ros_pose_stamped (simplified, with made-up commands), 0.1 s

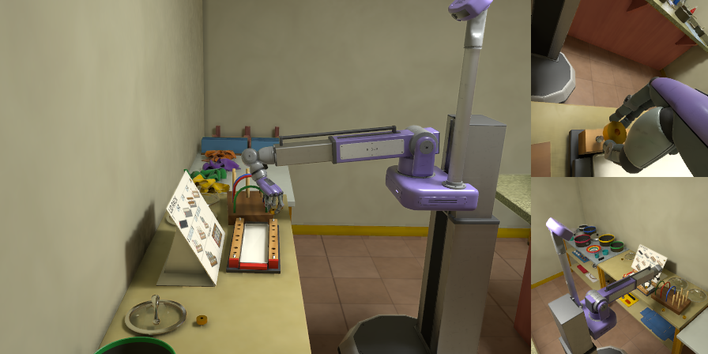R 636 70 936, 0 0 -100, -80 59 0, 23, tips 15 28 122, 24 65 123, 6 67 123, -8 29 65, -17 31 56. Base. Camera 739 1984 1659, -3 -96 -29, -100 3 2
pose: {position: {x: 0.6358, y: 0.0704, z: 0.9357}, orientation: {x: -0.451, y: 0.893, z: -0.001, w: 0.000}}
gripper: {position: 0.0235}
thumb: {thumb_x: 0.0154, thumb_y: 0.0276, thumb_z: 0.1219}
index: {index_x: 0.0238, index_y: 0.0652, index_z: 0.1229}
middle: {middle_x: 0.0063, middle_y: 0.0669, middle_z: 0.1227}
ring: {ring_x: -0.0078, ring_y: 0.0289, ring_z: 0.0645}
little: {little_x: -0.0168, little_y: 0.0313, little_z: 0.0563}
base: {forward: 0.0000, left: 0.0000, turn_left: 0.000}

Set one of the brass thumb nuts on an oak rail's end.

pose: {position: {x: 0.6337, y: 0.0704, z: 0.9197}, orientation: {x: -0.466, y: 0.885, z: -0.001, w: -0.001}}
gripper: {position: 0.0080}
thumb: {thumb_x: 0.0161, thumb_y: 0.0360, thumb_z: 0.1197}
index: {index_x: 0.0230, index_y: 0.0610, index_z: 0.1221}
middle: {middle_x: 0.0062, middle_y: 0.0620, middle_z: 0.1210}
ring: {ring_x: -0.0080, ring_y: 0.0294, ring_z: 0.0634}
little: {little_x: -0.0159, little_y: 0.0313, little_z: 0.0581}
base: {forward: 0.0001, left: 0.0001, turn_left: 0.000}
